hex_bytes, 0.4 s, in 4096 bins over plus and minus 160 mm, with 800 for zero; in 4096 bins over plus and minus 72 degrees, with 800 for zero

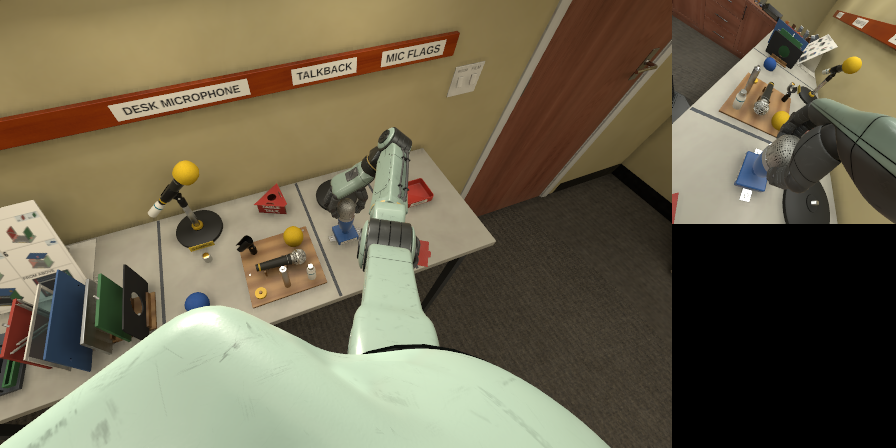R 33 768 585, 0 100 0, -99 0 -16, 47, tips 21 22 149, 32 87 150, 8 89 150, -14 52 67. Base. Head 46 55. Camera 915, 0 82 57, 100 0 0

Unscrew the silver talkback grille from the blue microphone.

7FF80880180C7FC771B92800800800800800800800800800800800800800800800800800
